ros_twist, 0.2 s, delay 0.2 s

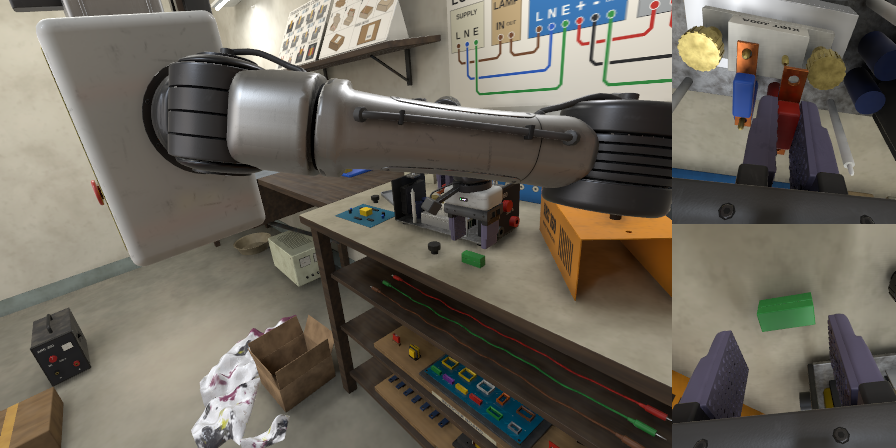R 479 -196 65, 0 -1 -100, -5 100 -1, 58. L 618 -20 109, 0 0 -100, -4 100 0, 13. Base. Camera -73 -613 395, 47 80 -37, 82 -55 -16

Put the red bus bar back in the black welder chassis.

right_twist: {linear: {x: 0.000, y: 0.000, z: 0.000}, angular: {x: 0.00, y: 0.00, z: 0.00}}
right_gripper: {position: 0.058}
left_twist: {linear: {x: 0.000, y: 0.000, z: 0.000}, angular: {x: 0.00, y: 0.00, z: 0.00}}
left_gripper: {position: 0.000}
cmd_vel: {linear: {x: 0.000, y: 0.000}, angular: {z: 0.00}}
